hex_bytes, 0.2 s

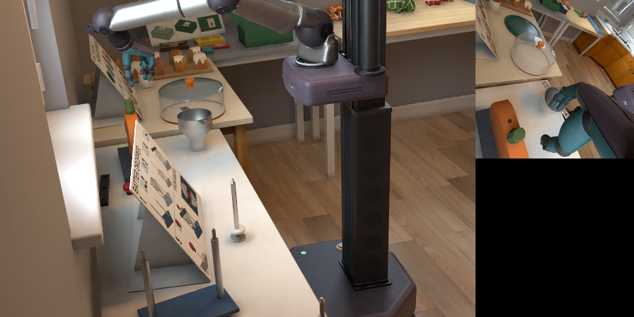R -350 617 1965, -1 100 0, 59 1 81, 52, tips 15 14 124, 24 80 125, 6 80 125, -10 41 66, -21 39 60. Base. Camera 1668, -3 42 91, 100 8 0

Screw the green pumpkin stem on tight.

70E91273F80080080075E800800800800800800800800800800800800800800800800800800
